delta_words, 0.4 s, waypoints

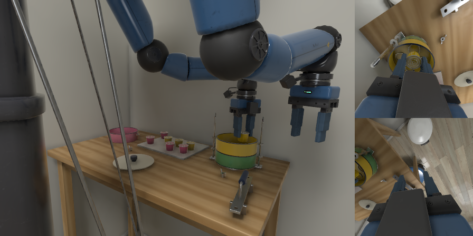R 335 135 524, 0 100 0, 51 0 -86, 50. L 237 189 730, 0 100 0, -94 0 -35, 39. Base. Camera 317, 0 19 98, 100 -2 0

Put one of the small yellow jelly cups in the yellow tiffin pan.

R right 0 L right 1 down 18 near 4 cw 2 close 2 B500500500
